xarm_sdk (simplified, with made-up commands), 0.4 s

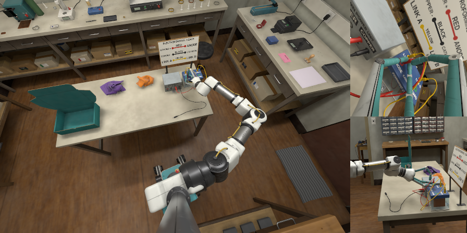R 765 -418 949, 91 0 -42, 21 -87 45, 10, tips 0 -7 199, 12 7 167, -9 9 201. Base. Camera 83 -32 1819, 37 -15 -92, -38 -93 0
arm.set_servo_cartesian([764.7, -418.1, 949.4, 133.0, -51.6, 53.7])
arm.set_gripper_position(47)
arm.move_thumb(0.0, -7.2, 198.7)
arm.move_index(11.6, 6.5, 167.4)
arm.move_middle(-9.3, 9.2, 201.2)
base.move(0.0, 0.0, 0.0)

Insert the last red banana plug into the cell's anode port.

arm.set_servo_cartesian([760.2, -418.1, 944.6, 123.0, -55.5, 61.7])
arm.set_gripper_position(0)
arm.move_thumb(0.0, 2.3, 194.7)
arm.move_index(11.7, 6.7, 167.5)
arm.move_middle(3.2, -8.9, 194.2)
